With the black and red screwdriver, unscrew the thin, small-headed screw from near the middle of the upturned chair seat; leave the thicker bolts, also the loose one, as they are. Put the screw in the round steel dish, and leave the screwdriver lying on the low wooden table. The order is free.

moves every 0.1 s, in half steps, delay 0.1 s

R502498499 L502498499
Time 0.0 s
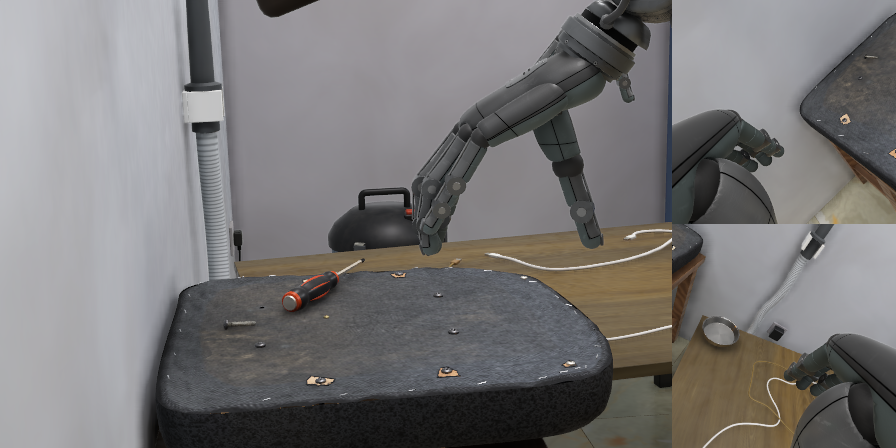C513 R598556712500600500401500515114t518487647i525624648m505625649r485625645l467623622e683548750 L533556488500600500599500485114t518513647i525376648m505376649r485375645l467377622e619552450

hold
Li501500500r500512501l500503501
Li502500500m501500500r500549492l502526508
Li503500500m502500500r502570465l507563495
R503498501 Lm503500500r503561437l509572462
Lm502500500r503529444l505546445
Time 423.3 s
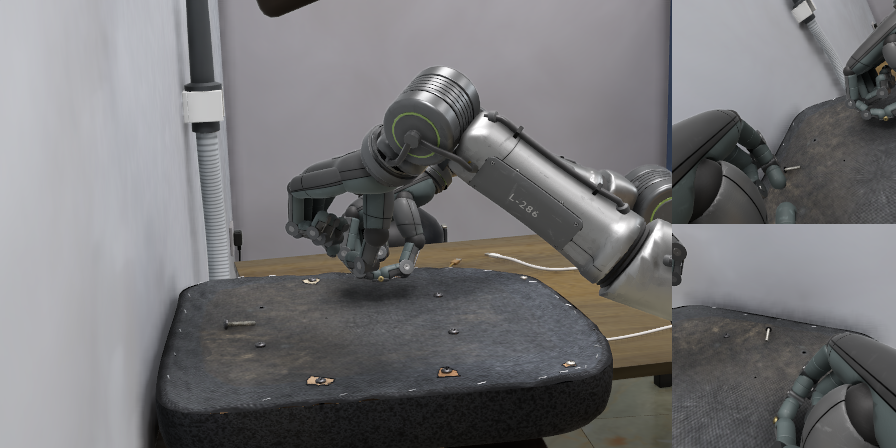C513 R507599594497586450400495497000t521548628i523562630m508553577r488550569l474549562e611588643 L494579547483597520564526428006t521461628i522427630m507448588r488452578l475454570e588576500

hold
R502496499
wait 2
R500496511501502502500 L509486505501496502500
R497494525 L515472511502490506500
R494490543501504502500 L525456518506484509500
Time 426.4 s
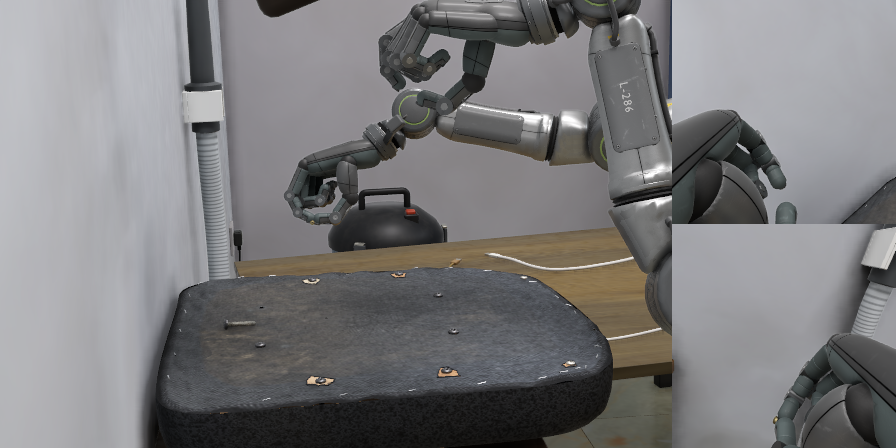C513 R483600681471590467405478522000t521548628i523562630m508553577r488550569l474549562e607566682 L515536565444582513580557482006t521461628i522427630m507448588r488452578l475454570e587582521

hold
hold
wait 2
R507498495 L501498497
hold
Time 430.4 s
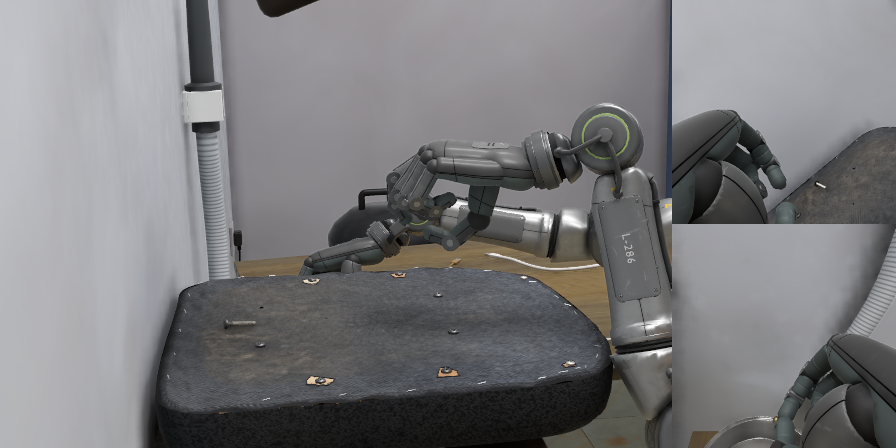C513 R483641681471590468405477522000t521548628i523562630m508553577r488550569l474549562e607606682 L516574562443581512579559483006t521461628i522427630m507448588r488452578l475454570e588621519

L526448431493490516500
L525450428493488514500
L515462425493486509500
L507472426491486506500
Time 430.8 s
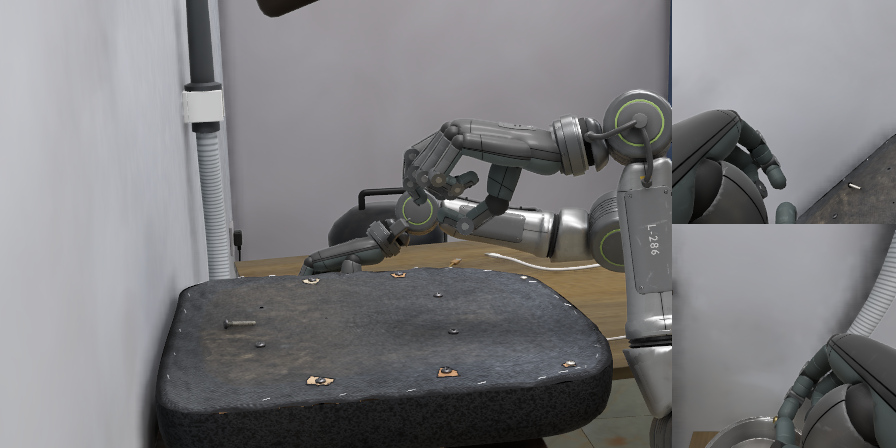C513 R483641681471590468405477522000t521548628i523562630m508553577r488550569l474549562e607606682 L519566551435576506574565484006t521461628i522427630m507448588r488452578l475454570e587618510

L500482435493488503500
L500486451494490502500
L501490471
hold
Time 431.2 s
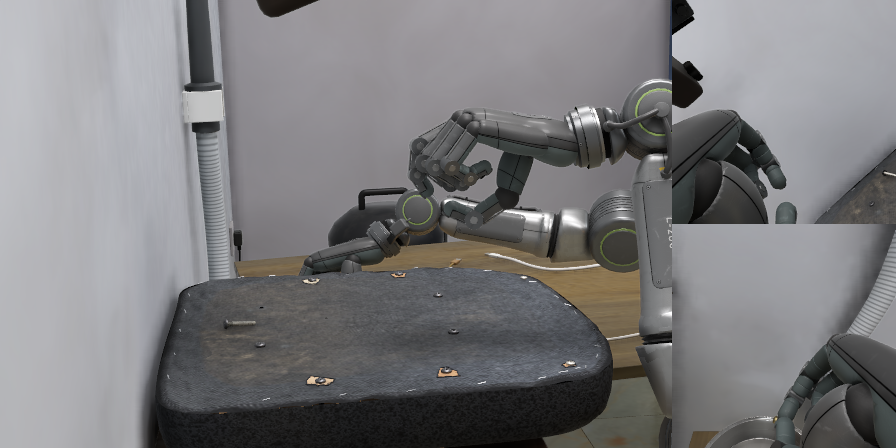C513 R483641681471590468405477522000t521548628i523562630m508553577r488550569l474549562e607606682 L520562539433574498574566487006t521461628i522427630m507448588r488452578l475454570e587614501

hold
hold
R504508500506502500500
R504518500512504497500
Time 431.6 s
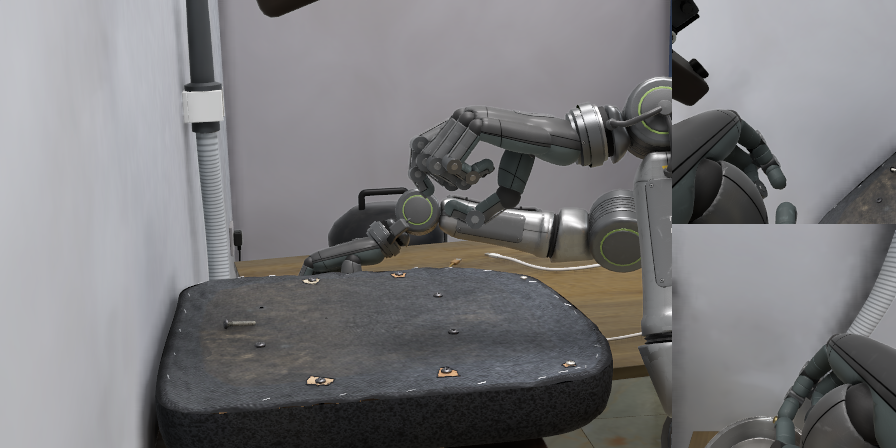C513 R483641681471590468405477522000t521548628i523562630m508553577r488550569l474549562e607606682 L520562537433574496574566488006t521461628i522427630m507448588r488452578l475454570e587614500

R504532499520504496500
R504538499524506495500
R503544497528506495500
R504548499527506493500
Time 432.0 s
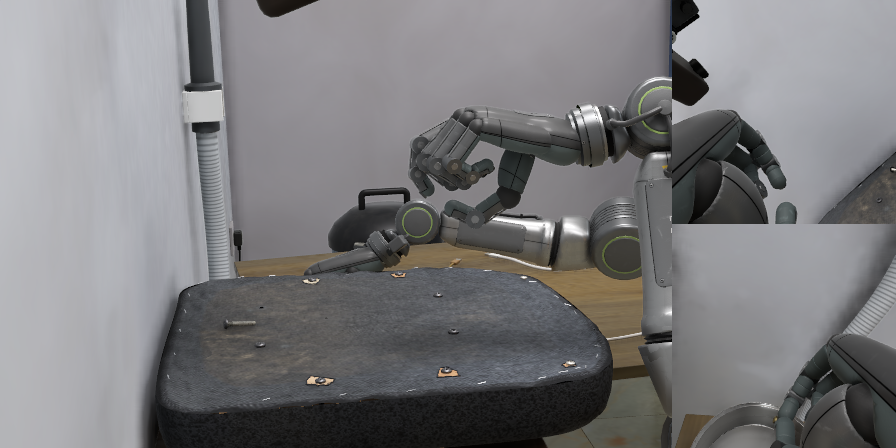C513 R483647681473594479405477522000t521548628i523562630m508553577r488550569l474549562e607609679 L520562537433574496574566488006t521461628i522427630m507448588r488452578l475454570e587614500

R504552499524506495500
R504554499520504496500
R504550500
R504540499506502500500
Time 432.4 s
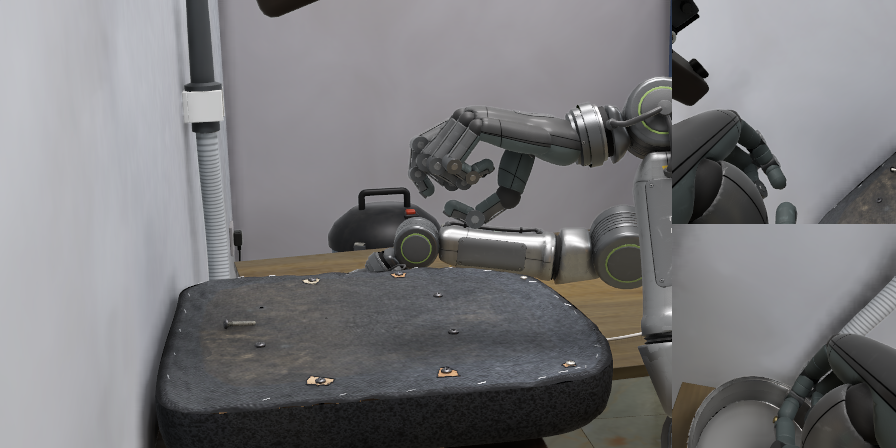C513 R483656682475597493405477522000t521548628i523562630m508553577r488550569l474549562e607611675 L520562537433574496574566488006t521461628i522427630m507448588r488452578l475454570e587614500

R504528499
R504518499
R504508500
hold
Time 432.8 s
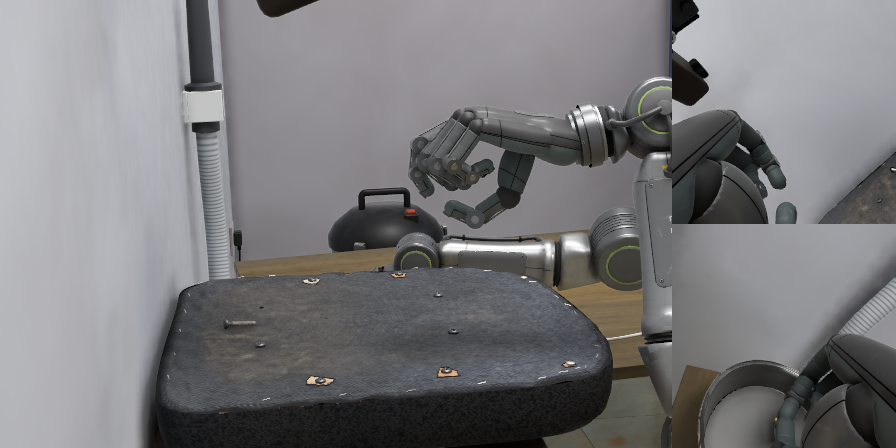C513 R483662682476597495405477522000t521548628i523562630m508553577r488550569l474549562e606611673 L520562537433574496574566488006t521461628i522427630m507448588r488452578l475454570e587614500

hold
R504502500
R504506500
R504510500
R506514500
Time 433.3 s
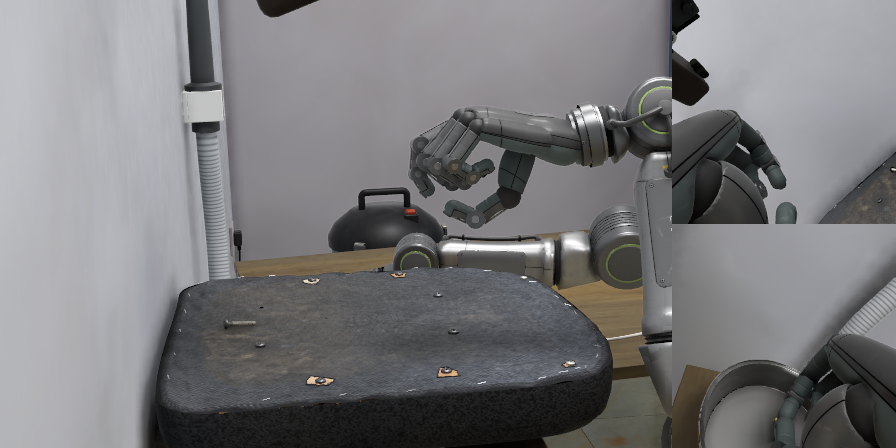C513 R483662682476597495405477522000t521548628i523562630m508553577r488550569l474549562e606610672 L520562537433574496574566488006t521461628i522427630m507448588r488452578l475454570e587614500

R504498500
R506498500
hold
hold
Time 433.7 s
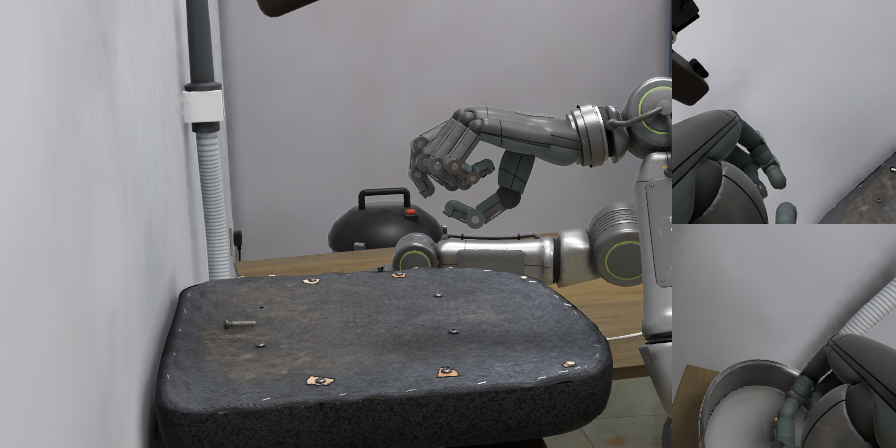C513 R483662682476597495405478522000t521548628i523562630m508553577r488550569l474549562e606610672 L520562537433574496574566488006t521461628i522427630m507448588r488452578l475454570e588614500

hold
hold
R504496500t500503499
R504494500t500501499i500499499
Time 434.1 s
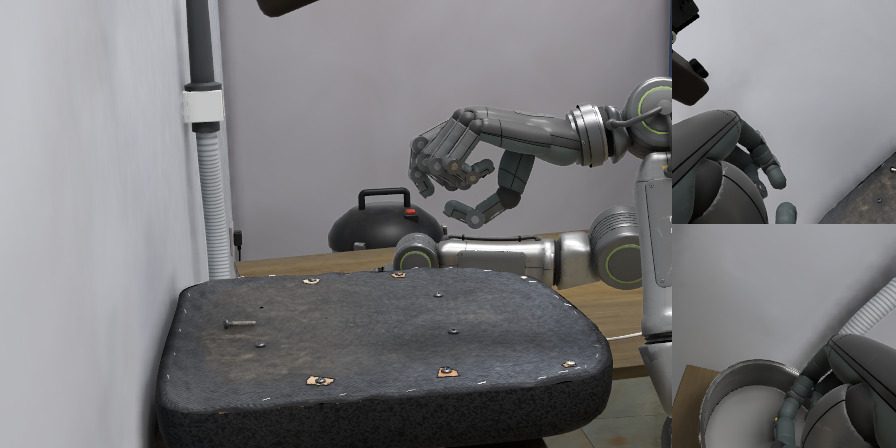C513 R483662682476597495405477522000t521548628i523562630m508553577r488550569l474549562e606611672 L520562537433574496574566488006t521461628i522427630m507448588r488452578l475454570e587614500

R508494499t500499500i500501500
R511494500
R513494499t500499500i500501500
R510494498t500497500i499504500m500500502r500499502l500499502
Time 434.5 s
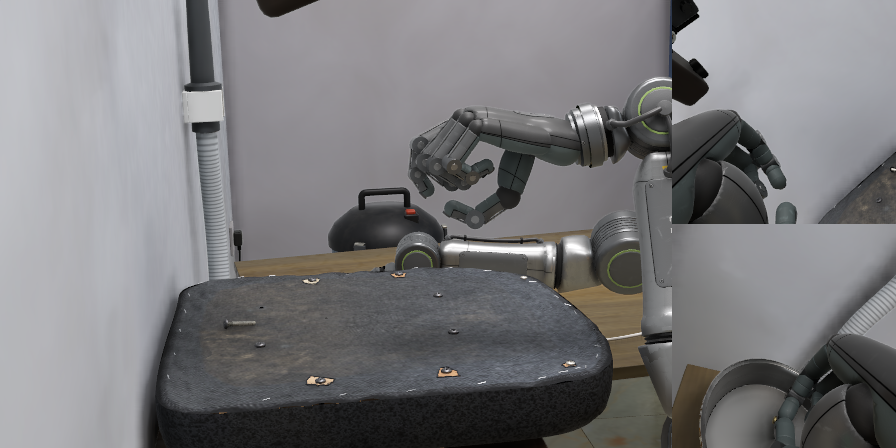C513 R484661682476597495405477522000t521547628i523563630m508553577r488550569l474549562e607613673 L520562537433574496574566488006t521461628i522427630m507448588r488452578l475454570e587614500

Rt500494500i499507500m500501504r500500504l500500503
Rt500491500i499509500m500500505r500499505l500500504
Rt499494500i499507500m499500505r500500504l500500504
Rm499501504r499500504l500500502
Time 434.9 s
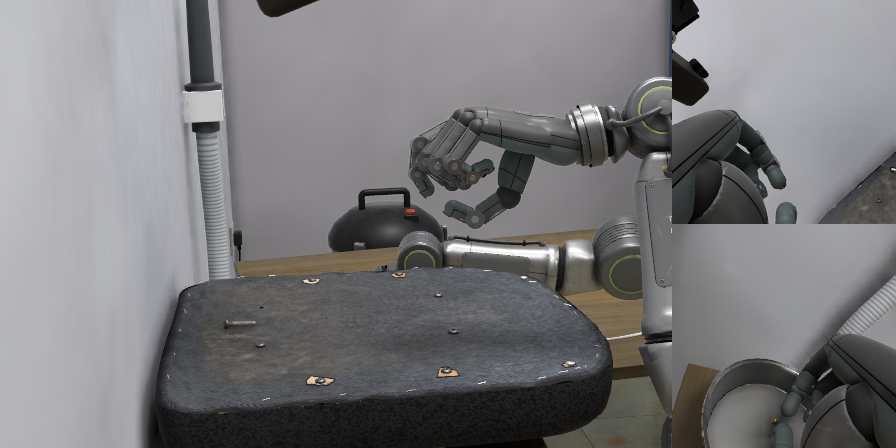C513 R485661682476597495405477522004t521540628i522570630m508553582r489549573l474549566e608615674 L520562537433574496574566488006t521461628i522427630m507448588r488452578l475454570e587614500

Rm500500503r500500502l500500502
Rm500500503r500500502
Rr500500502
Rm500500502r500499502l501499501
Rm500500502
Rr500499501
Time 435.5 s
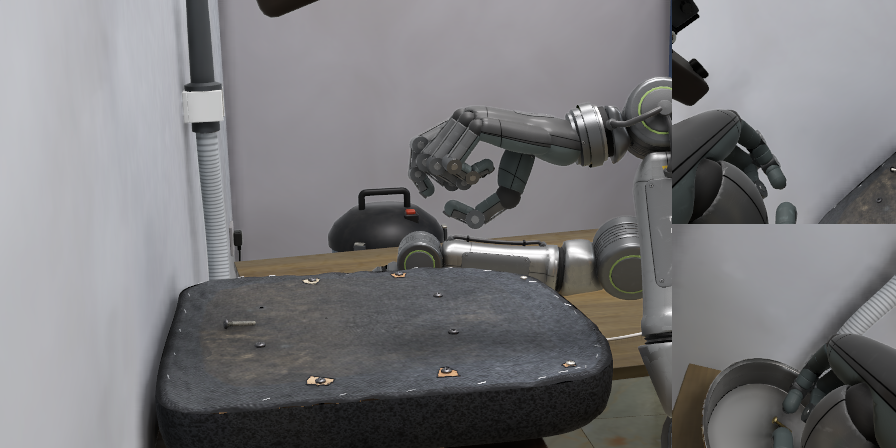C513 R485661682476597495405477522007t520538628i521573630m508552587r488548578l474548569e608615674 L520562537433574496574566488006t521461628i522427630m507448588r488452578l475454570e587614500

R503496503m500499502r500499501l500499501
hold
Rl501499501
Rl501500501
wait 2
R504490499
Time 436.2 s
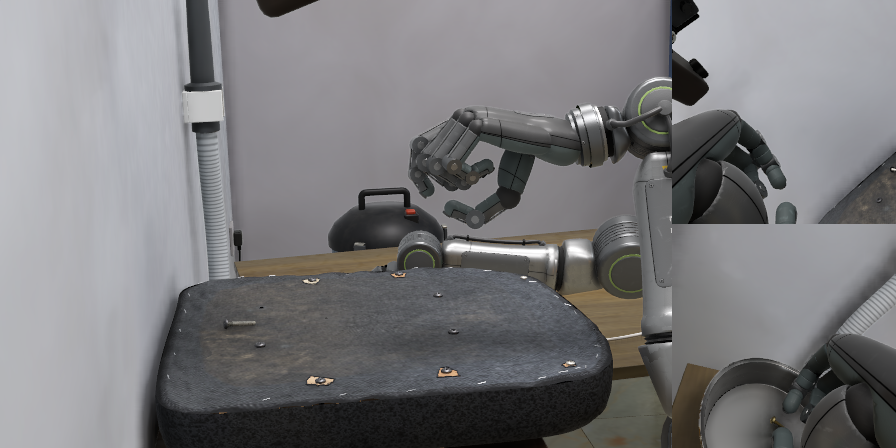C513 R485661682476597495405477522006t520538628i521573630m508551589r488548579l475547571e608615674 L520562537433574496574566488006t521461628i522427630m507448588r488452578l475454570e587614500

R506480498
R508458499
R508440499
R508426499
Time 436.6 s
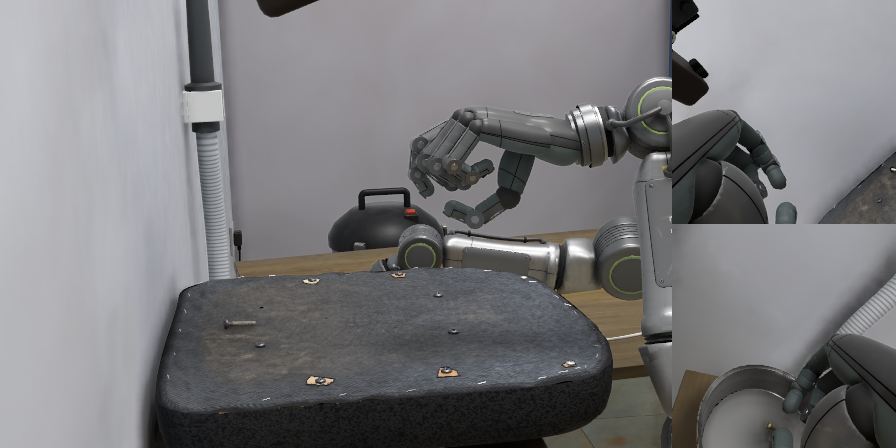C513 R485657682475597495405477522006t520538628i521573630m508551589r488548579l475547571e608616674 L520562537433574496574566488006t521461628i522427630m507448588r488452578l475454570e587614500

R508422499
R508428499
R508440499
R506460500
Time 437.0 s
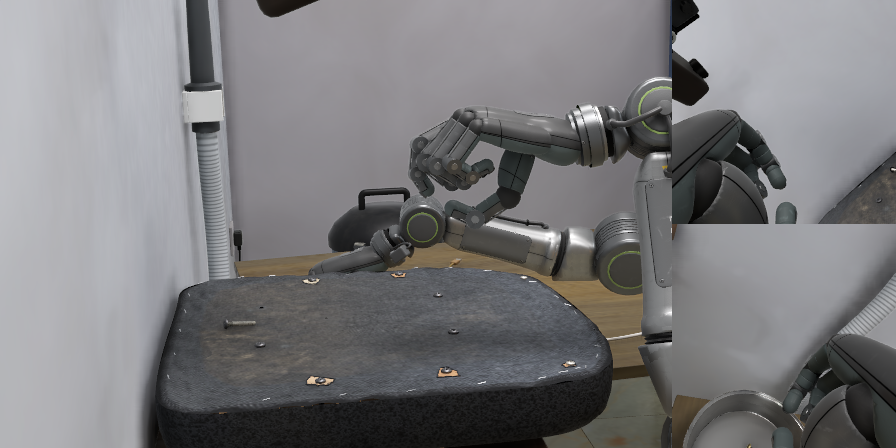C513 R486644682475597495405477522006t520538628i521573630m508551589r488548579l475547571e608614676 L520562537433574496574566488006t521461628i522427630m507448588r488452578l475454570e587614500

hold
hold
hold
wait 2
R510482503500498504500t501498500i500502500
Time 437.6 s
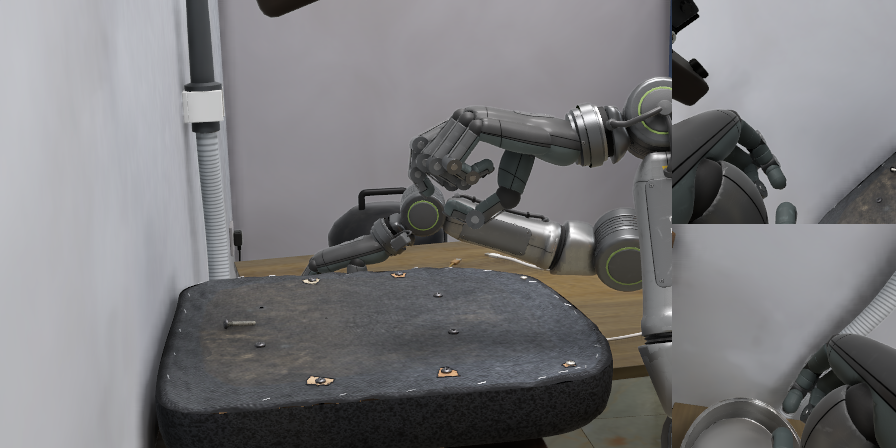C513 R486641682476597495405477522006t520538628i521573630m508551589r488548579l475547571e608613677 L520562537433574496574566488006t521461628i522427630m507448588r488452578l475454570e587614500

R519466505499498509500t500495500i499505500
R530446511500498515500t500491502i499508500
R538436513499500520500t499490502i499510500
R540428514498500522500t499490501i499510500
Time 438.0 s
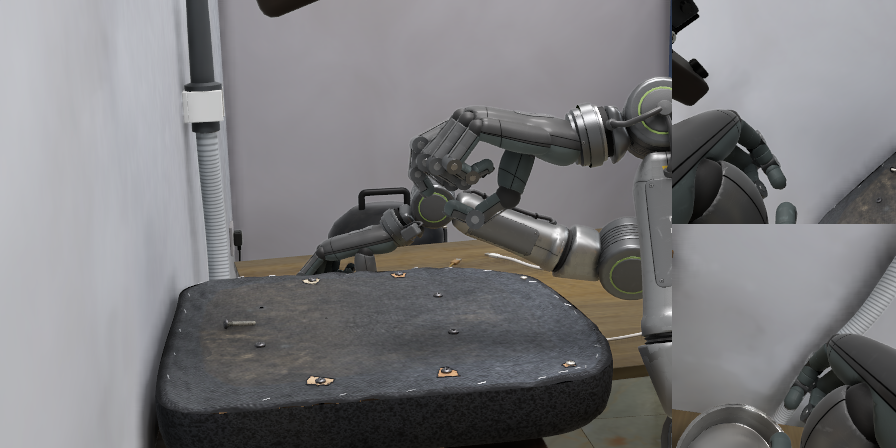C513 R489635683470595495407471521016t520532629i520580630m508551589r488548579l475547571e610617680 L520562537433574496574566488006t521461628i522427630m507448588r488452578l475454570e587614500

R541428516497498520500
R536436516499498518500t499497499
R530446511498498516500
R522460506498500512500
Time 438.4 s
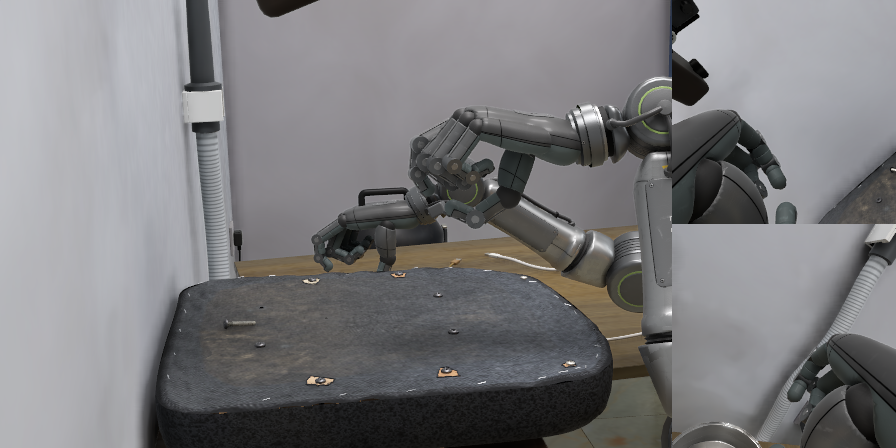C513 R495623686458591494411460521027t519524629i520588630m508551589r488548579l475547571e615625686 L520562537433574496574566488006t521461628i522427630m507448588r488452578l475454570e587614500

R515472505499500507500
R508484503
hold
hold
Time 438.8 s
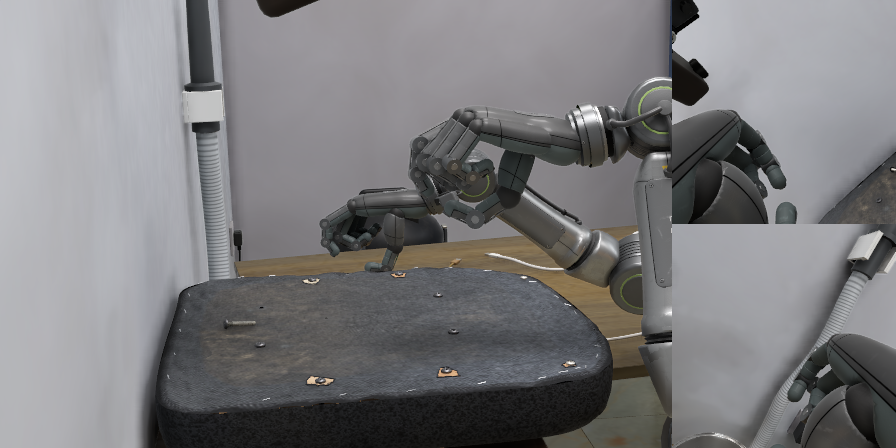C513 R497618687454589493413456521027t519524629i520588630m508551589r488548579l475547571e617627689 L520562537433574496574566488006t521461628i522427630m507448588r488452578l475454570e587614500

R502498499
hold
hold
hold
R500498500
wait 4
R500498500
hold
hold
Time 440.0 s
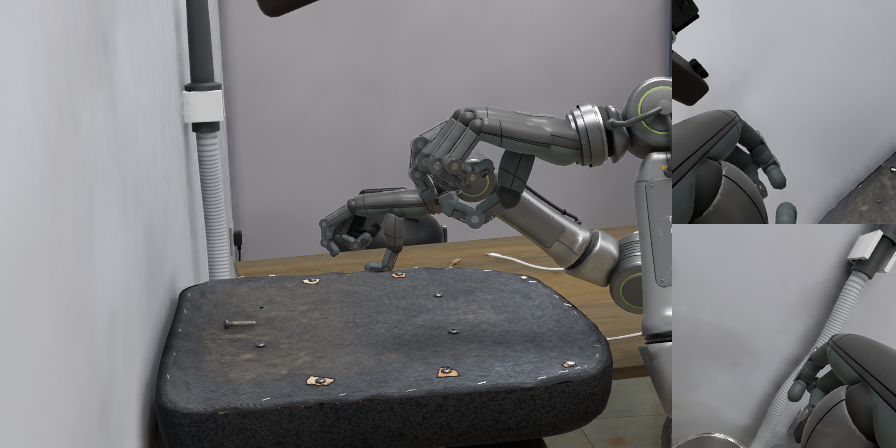C513 R497619687454589493413456521027t519524629i520588630m508551589r488548579l475547571e617627689 L520562537433574496574566488006t521461628i522427630m507448588r488452578l475454570e587614500

hold
hold
hold
hold
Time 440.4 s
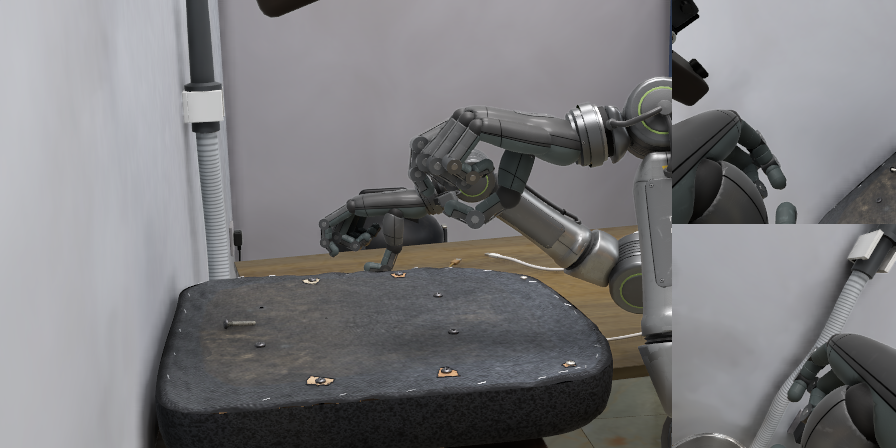C513 R497619687454589493413456521027t519524629i520588630m508551589r488548579l475547571e617626689 L520562537433574496574566488006t521461628i522427630m507448588r488452578l475454570e587614500

hold
hold
hold
hold
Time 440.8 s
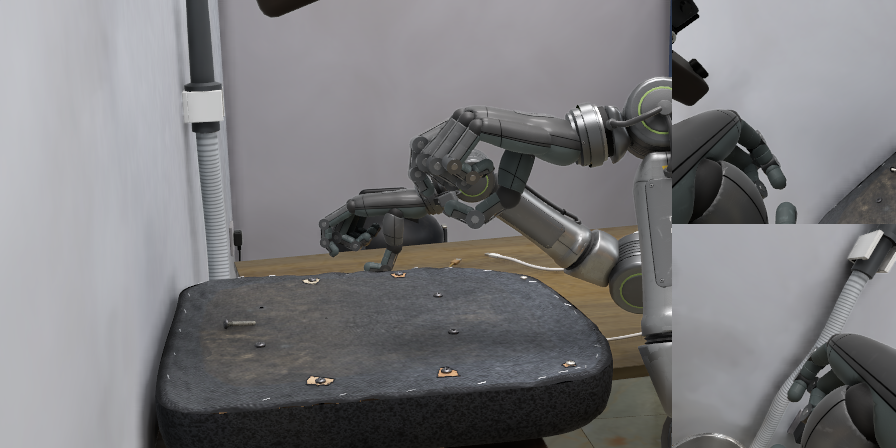C513 R497619687454589493413456521027t519524629i520588630m508551589r488548579l475547571e617626689 L520562537433574496574566488006t521461628i522427630m507448588r488452578l475454570e587614500

done
